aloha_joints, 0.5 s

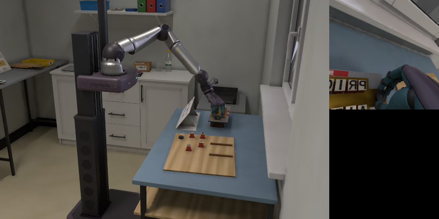R joints -54 76 -49 89 49 15 28, 615 128 78, 0 1 -100, 85 -53 -1, 18, tips 16 30 124, 24 64 125, 6 63 124, -11 43 56, -22 41 51. Torso joints 845. Base. Camera 750 -1660 750, -22 91 -34, 97 24 1
[-0.945, 1.318, -0.852, 1.553, 0.863, 0.268, 0.489, 0.19, 0.016, 0.030, 0.124, 0.024, 0.064, 0.125, 0.006, 0.063, 0.124, -0.011, 0.043, 0.056, -0.022, 0.041, 0.051, 0.845, 0.000, 0.000, 0.000]

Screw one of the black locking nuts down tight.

[-1.023, 1.610, -1.221, 1.235, 0.822, 0.988, 1.364, 0.04, 0.020, 0.045, 0.119, 0.023, 0.055, 0.122, 0.006, 0.059, 0.123, -0.011, 0.043, 0.056, -0.021, 0.041, 0.051, 0.843, 0.000, 0.000, 0.000]
